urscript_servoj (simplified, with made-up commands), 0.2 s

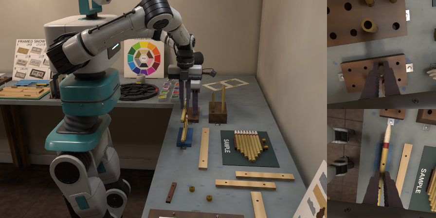R joints 116 0 -121 92 -61 61 -11, 409 34 150, -1 1 -100, 100 -5 -1, 11. L joints 84 51 -105 101 -98 71 -130, 451 257 33, 0 0 -100, -4 -100 0, 11. Torso joints 393. Base. Camera 447 -1201 628, -9 92 -37, 100 9 -3
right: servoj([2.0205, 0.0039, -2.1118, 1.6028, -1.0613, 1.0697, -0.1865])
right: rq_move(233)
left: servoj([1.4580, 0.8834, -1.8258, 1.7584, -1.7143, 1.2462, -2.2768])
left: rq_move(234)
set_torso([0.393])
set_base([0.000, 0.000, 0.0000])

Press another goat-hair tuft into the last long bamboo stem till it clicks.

right: servoj([2.0068, -0.0014, -2.1219, 1.6019, -1.0732, 1.0560, -0.1810])
right: rq_move(255)
left: rq_move(255)
